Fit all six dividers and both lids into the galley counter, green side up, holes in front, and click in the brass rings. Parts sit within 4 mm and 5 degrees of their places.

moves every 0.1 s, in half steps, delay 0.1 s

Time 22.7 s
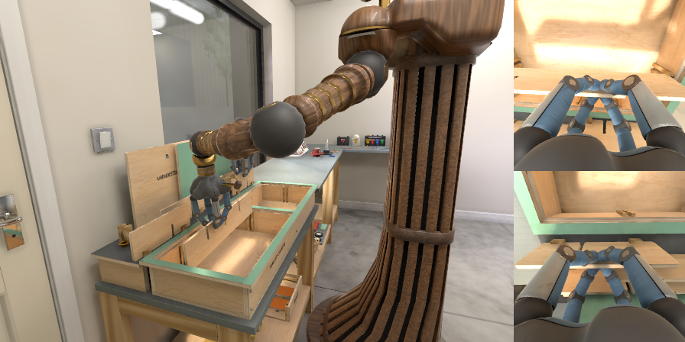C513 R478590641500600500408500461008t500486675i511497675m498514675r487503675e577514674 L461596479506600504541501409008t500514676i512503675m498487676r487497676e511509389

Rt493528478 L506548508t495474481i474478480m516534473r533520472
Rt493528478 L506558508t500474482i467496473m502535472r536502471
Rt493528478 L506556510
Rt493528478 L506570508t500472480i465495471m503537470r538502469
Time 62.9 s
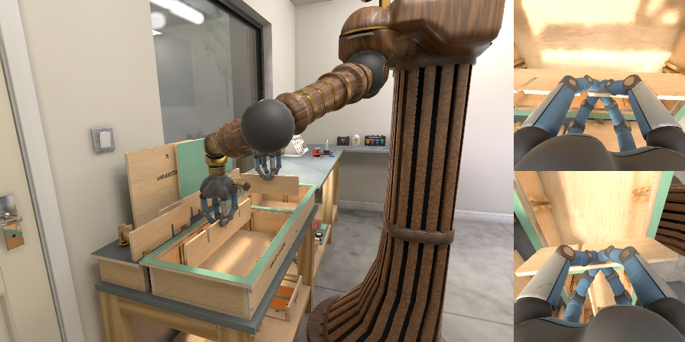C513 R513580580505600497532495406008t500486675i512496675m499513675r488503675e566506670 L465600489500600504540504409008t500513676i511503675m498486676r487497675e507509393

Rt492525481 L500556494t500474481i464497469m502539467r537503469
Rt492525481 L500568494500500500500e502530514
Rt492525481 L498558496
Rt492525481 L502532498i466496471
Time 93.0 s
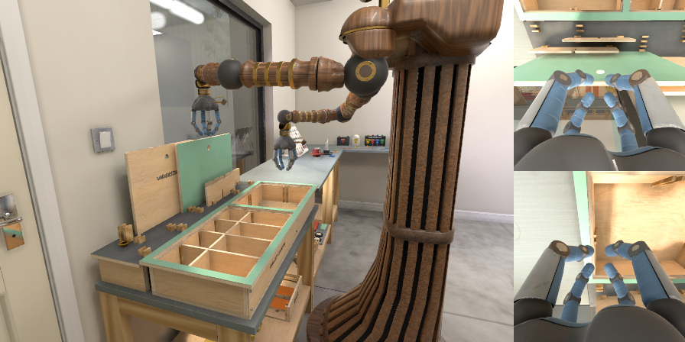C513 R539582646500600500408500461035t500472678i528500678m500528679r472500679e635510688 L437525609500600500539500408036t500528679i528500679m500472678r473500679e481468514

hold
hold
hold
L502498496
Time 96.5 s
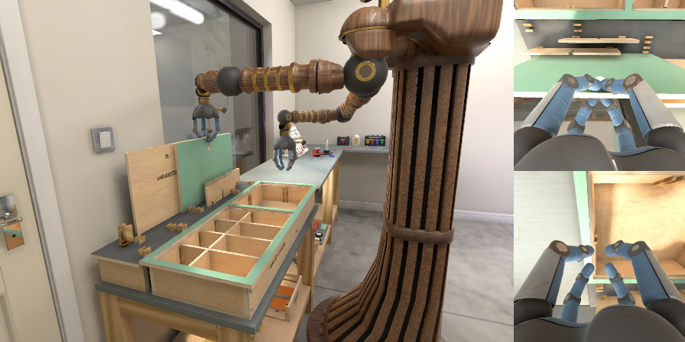C513 R539582646500600500408500461035t500472678i528500678m500528679r472500679e635510688 L436532609500600500540500408011t500516676i512505674m496485676r485496675e480471513

L502384494e516446526
L504386494t499476484i478486485m509532476r529513479e520448528
L504402496e524452528
L502430496t499476484i479485485m510532476r529514479e522464526
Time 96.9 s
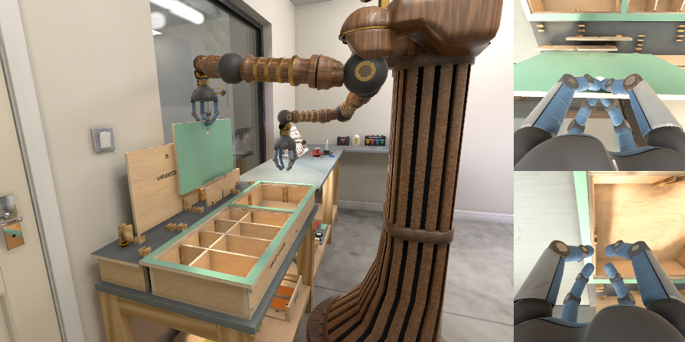C513 R539582646500600500408500461035t500472678i528500678m500528679r472500679e635509688 L436510608500600500540500408011t500516676i512504674m496485676r485496675e482460515

L502464496t499476483r529515478e514482524
L502488496t499476483i479484485m510532475r529516478e510496518
Lt499476483i479483485e510498514
Lt498476483m511532475r529517478
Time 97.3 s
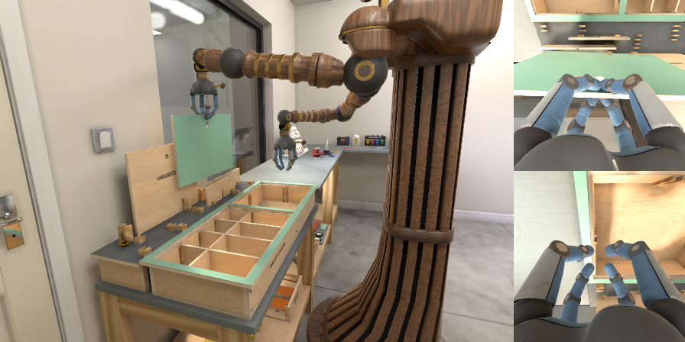C513 R539582646500600500408500461035t500472678i528500678m500528679r472500679e634509688 L436507609500600500540500408011t500516676i512504674m496485676r485496675e483458516

Lt498476483i479482485
L506490492500498500500t498476483i479481485r529518478
L510492486500494500500t498476483r529519478
L516492474500488500500t498476483i479480485m512533475
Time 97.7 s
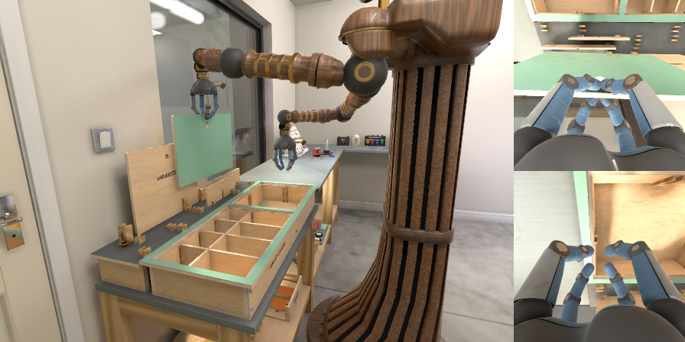C513 R539582646500600500408500461035t500472678i528500678m500528679r472500679e635509688 L437506608500600500541500409011t500516676i512504674m497485676r485496675e483458515

L526490462500480500500t498476483r529520478
L538490448500472500500t498476482i480479485e476504444
L548490436500464498500t498475482r529521477e475504428
L557490424500456498500t498475482i479479485m513533474r529522477e475508420
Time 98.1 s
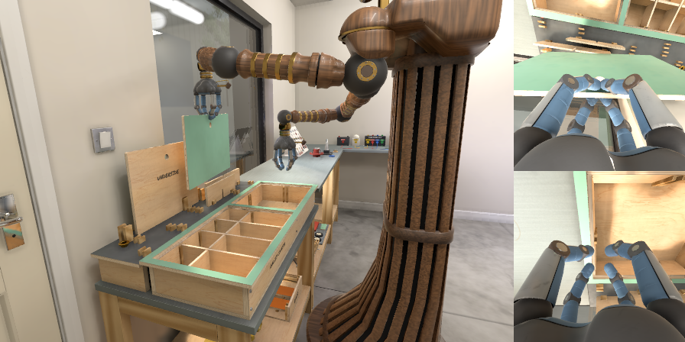C513 R539582646500600500408500461035t500472678i528500678m500528679r472500679e635509688 L444506598499600500559501419011t500516676i513504674m497485676r485496675e477459500

L563490416500452498500t498475482e481488408
L565490414500450498500t498476483e489468406
L567490412500448498500t498476483m514533474e493474408
L567490412500448496500t498476483e495488414
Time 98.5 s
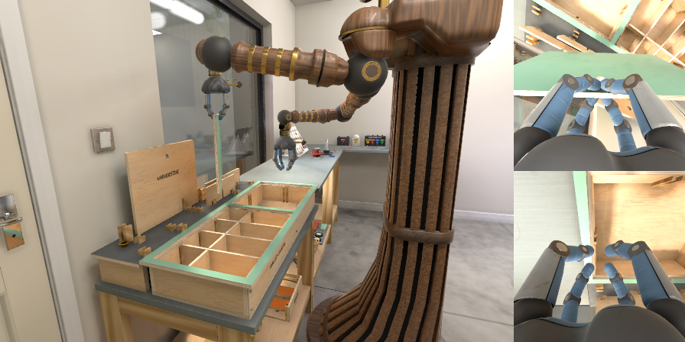C513 R539582646500600500408500461035t500472678i528500678m500528679r472500679e635509688 L458507580498600501585502447011t500516676i513504674m497485676r485496675e473455477

L565490412500448496500t497476482e497494422
L563490414498448496500t497475482m515533474e503490420
L561492414498448498500t497475482e507486424
L555492414500448498500t497475482e509492424
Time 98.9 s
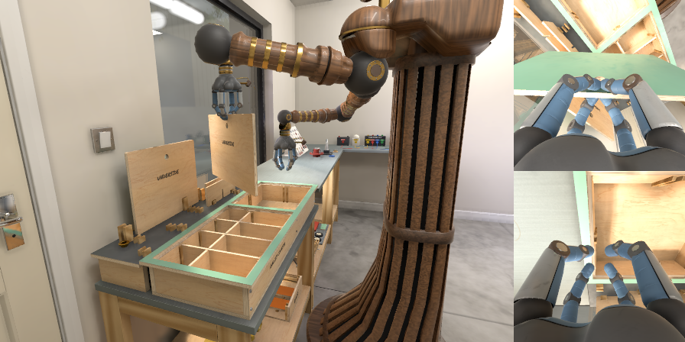C513 R539582646500600500408500461035t500472678i528500678m500528679r472500679e635509688 L472507562498600500599502483011t500516676i513504674m497485676r485496675e474452458

L545492418500446496500t497475482e511492428
L531496420500446496500t497475482m515533473e515490430
L521498424498446498500t497475482m516533473e517490430
L511498426498446498500t497475482e518490434
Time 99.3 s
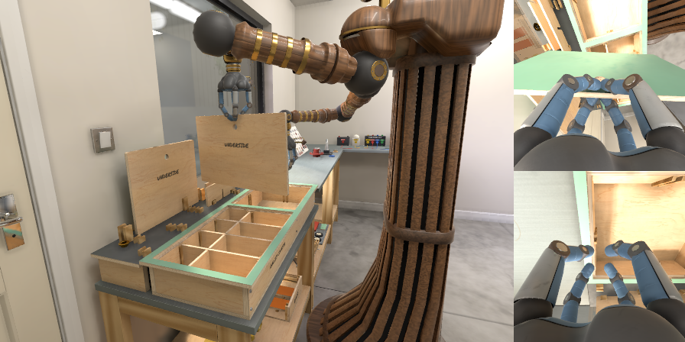C513 R539582646500600500408500461035t500472678i528500678m500528679r472500679e635509688 L479508545499600500597501523011t500516676i513504674m497485676r485496675e477450441

L503498430500448498500t497475482e522488434
L494500432500448498500t497475482e524488436
L486500434500448500500t497475481e524490442
L474502438500448500500t497475481m517534472e522496448
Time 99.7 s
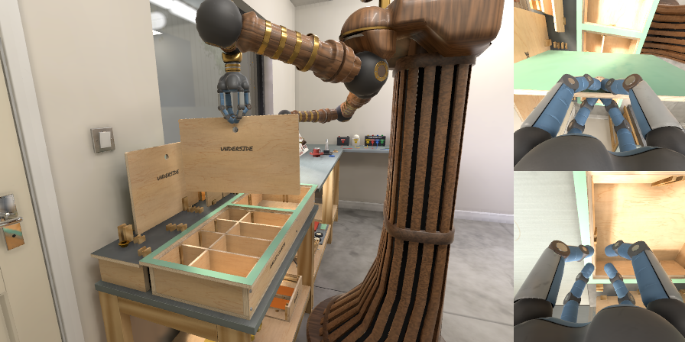C513 R539582646500600500408500461035t500472678i528500678m500528679r472500679e635509688 L478509531499600501580500560011t500516676i513504674m497485676r485496675e483448426

L464504440498448500500t497475481i479479484e522494452
L456504442500448500500t497475481e522496458
L450504446500448500500t497475481e520496462
L446506448500448500500t497475481m517534472e518498468
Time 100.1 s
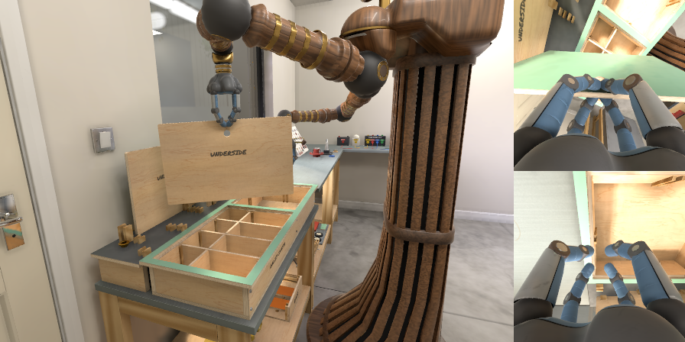C513 R539582646500600500408500461035t500472678i528500678m500528679r472500679e635509688 L470512520500600500555500584011t500516676i513504674m497485676r485496675e487448418

L442506448500446500500t496475481m518534472e516498474
L442506450500450500500t496475481e514500476
L444506456500454500500t496475481e508500486
L450504462498460502500t496474481e504500492
